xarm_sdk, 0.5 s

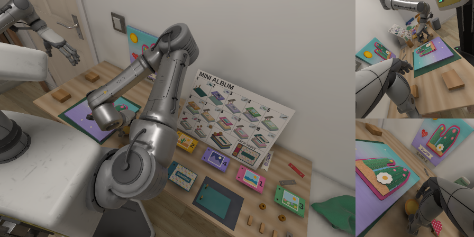R 399 -30 874, 0 -1 -100, 99 -10 0, 30, tips 14 19 122, 17 83 123, 7 47 80, -11 43 71. L 616 396 1005, 0 0 -100, 6 100 0, 104, tips 7 23 126, 25 -125 126, 6 -126 127, -11 -126 123. Base. Camera -44 -307 1562, 64 7 -76, 23 -97 10
right.set_servo_cartesian([398.8, -30.2, 874.4, 179.9, 0.3, 84.0])
right.set_gripper_position(245)
right.move_thumb(14.5, 18.7, 122.1)
right.move_index(16.5, 82.6, 123.1)
right.move_middle(6.9, 46.9, 80.1)
right.move_ring(-10.7, 43.2, 71.1)
left.set_servo_cartesian([616.3, 395.8, 1005.0, -180.0, -0.1, 176.5])
left.set_gripper_position(850)
left.move_thumb(7.2, 23.2, 126.3)
left.move_index(24.8, -125.2, 126.4)
left.move_middle(6.5, -125.8, 127.3)
left.move_ring(-11.2, -126.2, 123.0)
base.move(0.0, 0.0, 0.0)

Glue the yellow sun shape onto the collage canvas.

right.set_servo_cartesian([399.1, -29.8, 865.8, 179.9, 0.3, 84.0])
right.set_gripper_position(220)
right.move_thumb(14.4, 21.7, 122.1)
right.move_index(16.5, 79.6, 123.1)
right.move_middle(7.0, 46.9, 79.4)
right.move_ring(-10.7, 43.2, 71.2)
left.set_servo_cartesian([616.2, 395.6, 1005.1, -180.0, -0.1, 176.5])
left.move_thumb(7.0, 23.9, 125.9)
left.move_middle(6.4, -126.2, 127.1)
base.move(0.1, 0.0, 0.0)
